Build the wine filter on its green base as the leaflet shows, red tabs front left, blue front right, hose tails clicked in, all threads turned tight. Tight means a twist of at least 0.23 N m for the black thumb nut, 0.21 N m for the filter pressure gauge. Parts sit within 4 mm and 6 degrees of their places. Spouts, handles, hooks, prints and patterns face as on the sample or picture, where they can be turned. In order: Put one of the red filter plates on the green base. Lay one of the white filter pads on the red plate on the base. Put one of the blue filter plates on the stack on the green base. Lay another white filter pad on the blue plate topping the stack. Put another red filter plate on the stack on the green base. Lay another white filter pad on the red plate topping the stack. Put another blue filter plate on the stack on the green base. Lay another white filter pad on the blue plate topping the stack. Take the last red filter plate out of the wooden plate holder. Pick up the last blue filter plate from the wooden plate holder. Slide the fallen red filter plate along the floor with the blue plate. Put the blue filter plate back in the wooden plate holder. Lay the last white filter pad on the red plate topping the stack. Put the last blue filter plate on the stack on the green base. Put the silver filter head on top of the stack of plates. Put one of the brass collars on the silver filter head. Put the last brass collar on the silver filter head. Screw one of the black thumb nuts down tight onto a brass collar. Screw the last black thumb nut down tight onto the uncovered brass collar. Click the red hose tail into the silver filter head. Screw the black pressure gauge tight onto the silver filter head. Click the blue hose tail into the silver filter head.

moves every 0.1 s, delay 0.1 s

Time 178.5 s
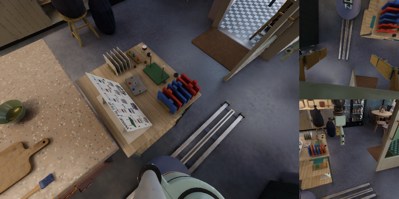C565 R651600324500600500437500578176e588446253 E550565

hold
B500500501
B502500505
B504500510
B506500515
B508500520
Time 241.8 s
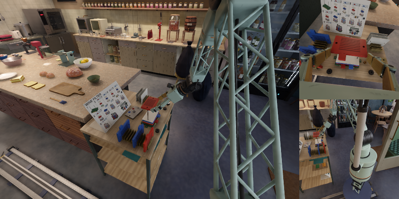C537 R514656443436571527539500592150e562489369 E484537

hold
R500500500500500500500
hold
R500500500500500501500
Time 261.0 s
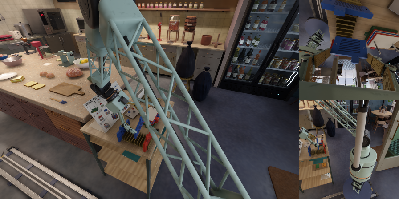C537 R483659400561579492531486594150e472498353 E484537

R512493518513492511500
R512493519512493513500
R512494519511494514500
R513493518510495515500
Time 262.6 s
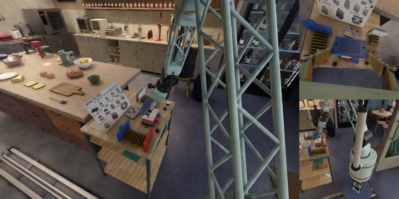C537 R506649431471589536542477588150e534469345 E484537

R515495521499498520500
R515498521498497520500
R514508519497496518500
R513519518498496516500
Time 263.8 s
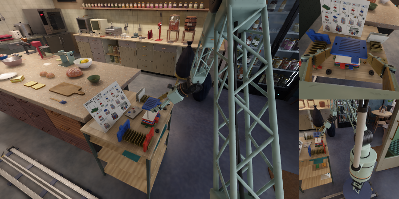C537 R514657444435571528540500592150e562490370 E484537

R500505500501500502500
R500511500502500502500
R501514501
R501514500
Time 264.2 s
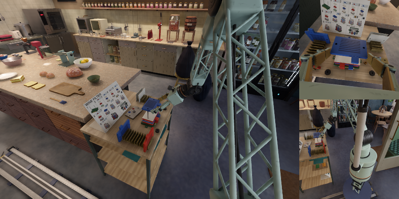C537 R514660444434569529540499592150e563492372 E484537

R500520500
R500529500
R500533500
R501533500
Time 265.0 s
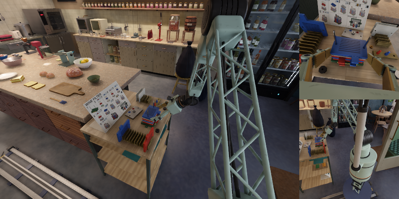C537 R514681444434569529540499592150e565509385 E484537

hold
hold
R500500500500500500516
hold
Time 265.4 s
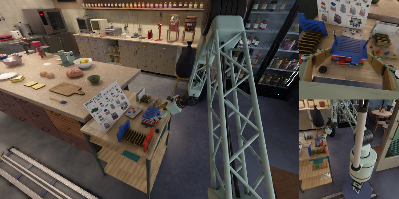C537 R514681444434570529540499592150e565509385 E484537

hold
hold
hold
hold
R502490499
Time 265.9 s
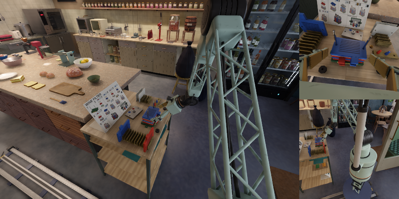C537 R514681444434570529540499592166e565509385 E484537

R503478500
R504465503
R502459510499500501510
R497463524499499501500
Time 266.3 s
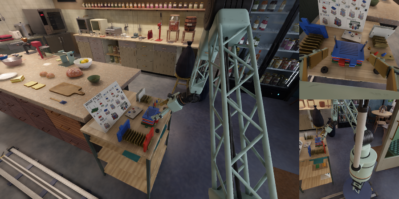C537 R515672444434569529540499592166e565502380 E484537

R491474537499498500500
R484491546499498500500
R481502547
R481508549500500501500
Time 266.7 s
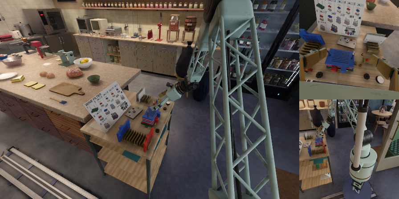C537 R512661458434570526538501593176e561499378 E484537

R481510549
R480511548
R480512548
R480511548
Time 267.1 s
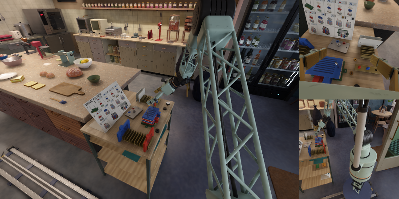C537 R504665479433571523536503593176e556511388 E484537

R480511548502502500500
R480511548
R480511548503503500500
R481511547
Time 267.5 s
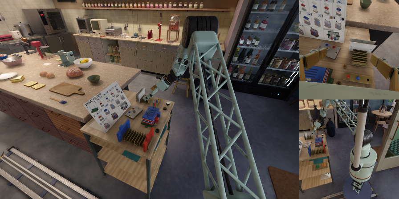C537 R496669499434571523536504593176e550525397 E484537

R482511543504503500500
R486512532
R491513519504503501500
R497508509
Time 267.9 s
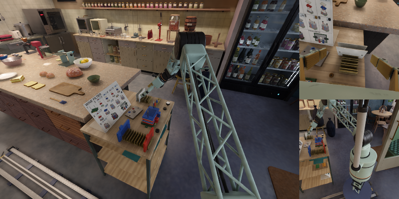C537 R490674517435572524537502593176e545539403 E484537

hold
R500502499
hold
hold
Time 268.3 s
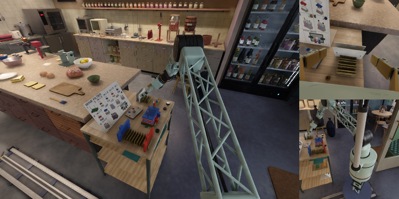C537 R489676519435570528539500592176e545541404 E484537

hold
R496507502
R492515504
R490519505
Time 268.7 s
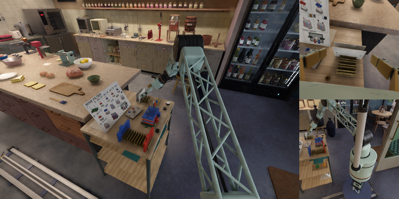C537 R488677519435570528540500592176e544542405 E484537

R491515504500501500500
R494508502
hold
hold
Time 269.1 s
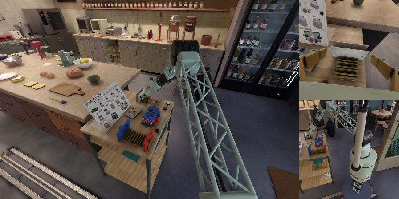C537 R485683521435571528540500592176e542547407 E484537

R501499500500500500472
hold
R500500500
hold
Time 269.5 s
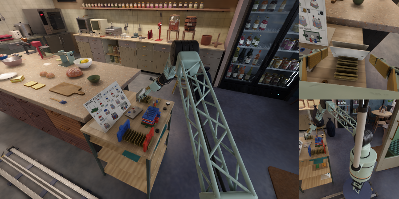C537 R485683521435571528540500592162e542547407 E484537

hold
hold
R500500500500500500497
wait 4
R500488500
R500475499
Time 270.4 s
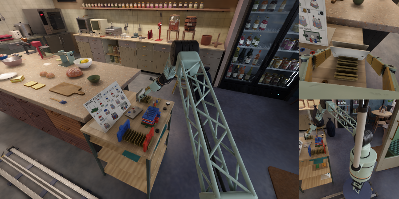C537 R485683521435571528540500592150e542547407 E484537

R501460496502501498500
R501456492503503496500
R502462485506506492500
R504475479508508488500
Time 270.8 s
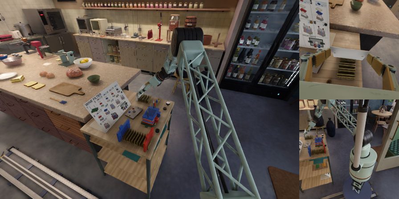C537 R485666519438571534543495590150e541534401 E484537

R505485476508508485500
R505488475507508484500
R505490476506507482500
R504490476505505481500
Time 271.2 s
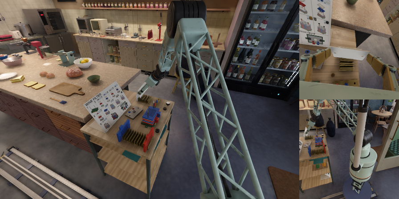C537 R487659509458576550551474582150e533511388 E484537

R504490477504505480500
R505492477503505480500
R505493475502504480500
R506494474501504479500
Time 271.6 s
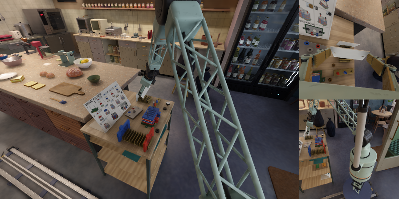C537 R489653500483580557546456577150e522499376 E484537

R505495474500504479500
R505496474498504479500
R505493476498504479500
R505492477497505480500
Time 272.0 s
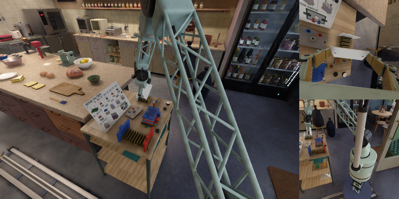C537 R491650490508581558535443575150e510493368 E484537

R504491478495506480500
R505490478493506480500
R504490478492506481500
R504490478491507482500
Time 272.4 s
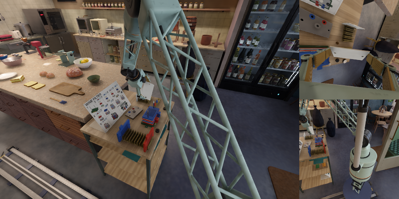C537 R494645480534580551524441577150e499492364 E484537

R504491478489508483500
R504491478487508485500
R504491478486508487500
R504491479485509488500
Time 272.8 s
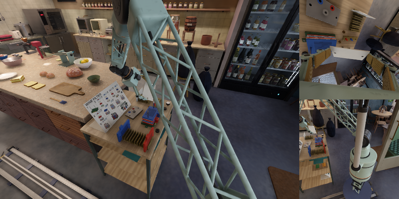C537 R495641470554577533520450584150e491496363 E484537

R504493479484509490500
R504497480484509492500
R504499480483509494500
R503503481482509496500
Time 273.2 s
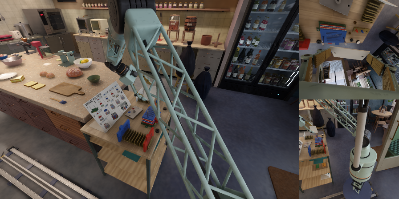C537 R497638461565575509525467591150e486504368 E484537

R504509482482509497500
R504516483482509498500
R504529485484508500500
R503540488487506500500
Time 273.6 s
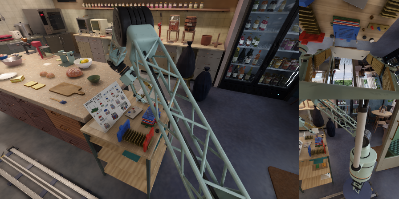C537 R498642453566573482536491593150e486515377 E484537

R502538493492504500500
R500529498
R500514500
R500505500
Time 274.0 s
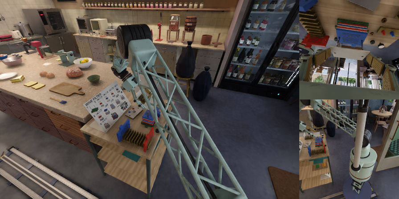C537 R499656450565571472540500592150e485529386 E484537

hold
hold
R500505500
R501511500
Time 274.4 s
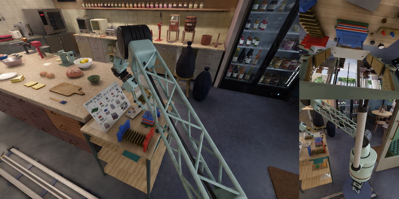C537 R499657450565571472540500592150e485530386 E484537

R501513501
R500514501
R500520500
R500528500
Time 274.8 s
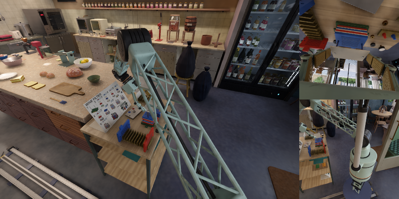C537 R499662451565571472540500592150e485533387 E484537

R500530500
R500529500
R500523500
R500515500
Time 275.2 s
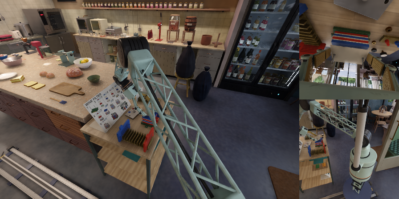C537 R499675450565570472540500592150e483541390 E484537

R500507500
hold
hold
R500502500500500500516
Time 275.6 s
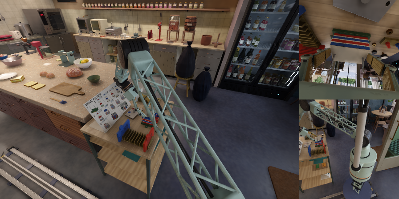C537 R499677451565571472540500592150e483543391 E484537

hold
hold
hold
hold
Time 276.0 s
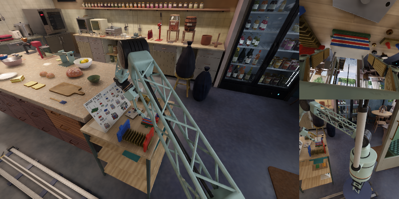C537 R499678450564571472540500592165e483543391 E484537

hold
R500500500
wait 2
R498490500
R497479500500500500510
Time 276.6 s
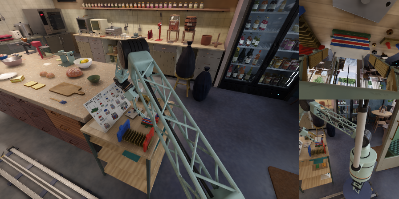C537 R499677450565571472540500592166e483543391 E484537

R495466497
R494460491499500500500
R494459478
R496467467499500499500
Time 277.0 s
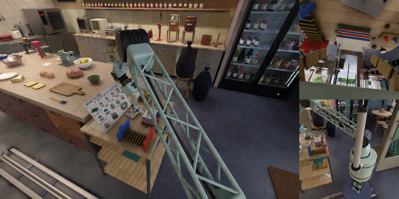C537 R497663447564571472539500592176e483534387 E484537

R498480457
R500492451498501499500
R502500449
R502503449
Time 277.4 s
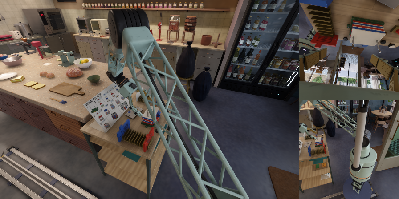C537 R496655429565571473539499592176e482517376 E484537

R502504449
R502504448
R502505448
R501505450499501501500
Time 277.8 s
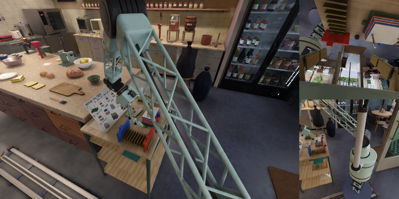C537 R497657406566570473538499592176e480507367 E484537

R502510453
R502515459499502501500
R501520475
R500519490
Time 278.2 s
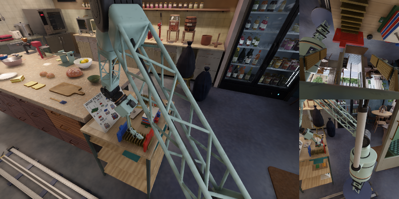C537 R498662388566571474538499592176e477501360 E484537

R500513498
hold
hold
hold
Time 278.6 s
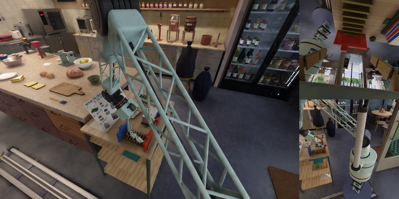C537 R498666387565571472539500592176e475504362 E484537

R500507500
R500514500
R500520501
R500522501
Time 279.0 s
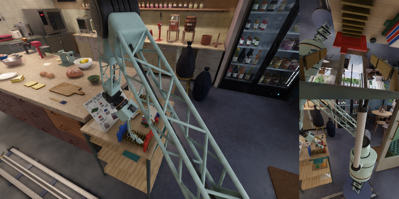C537 R498670387565571472540500592176e475506363 E484537

R500520500
R500514500
R500507500
R500502500
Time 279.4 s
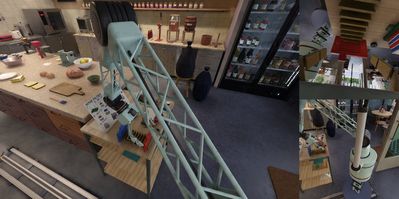C537 R498677387565570471540500592176e472512367 E484537

hold
R500500500500500501467
hold
hold
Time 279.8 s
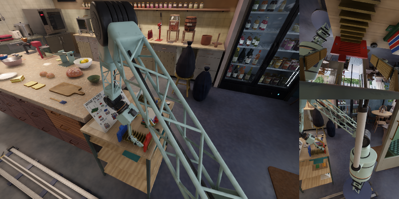C537 R498678387565571472540501592175e472512367 E484537

hold
hold
hold
hold
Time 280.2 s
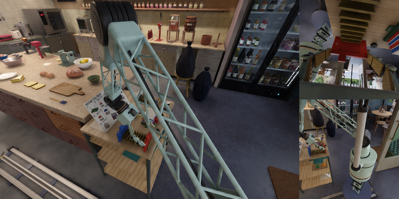C537 R498678387564571472540501592150e472512367 E484537

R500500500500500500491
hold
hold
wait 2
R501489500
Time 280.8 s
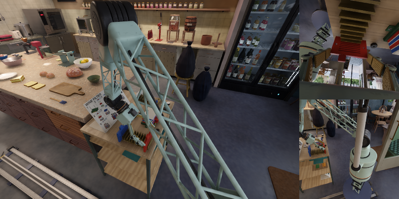C537 R498678387564571472540501592150e472512367 E484537

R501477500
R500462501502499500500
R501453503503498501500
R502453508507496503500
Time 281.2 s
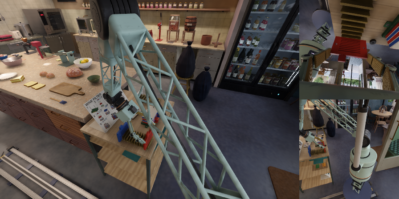C537 R498669387564572473539499592150e475504362 E484537

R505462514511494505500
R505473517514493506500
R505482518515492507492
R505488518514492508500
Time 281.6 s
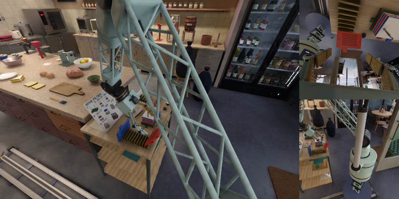C537 R500652392560579489532488594141e485485348 E484537

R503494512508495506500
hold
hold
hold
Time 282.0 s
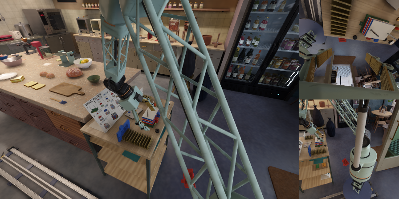C537 R501649397553585504527479594142e491477341 E484537

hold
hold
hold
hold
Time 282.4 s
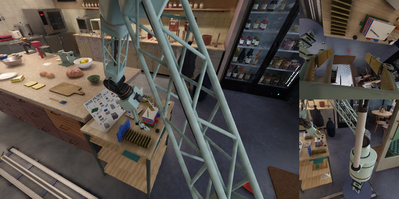C537 R501649397553584504527479594142e490477341 E484537

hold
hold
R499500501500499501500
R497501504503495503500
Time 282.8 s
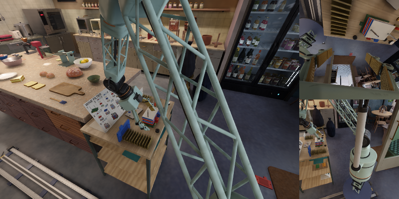C537 R501649397553584504527479594142e490477341 E484537

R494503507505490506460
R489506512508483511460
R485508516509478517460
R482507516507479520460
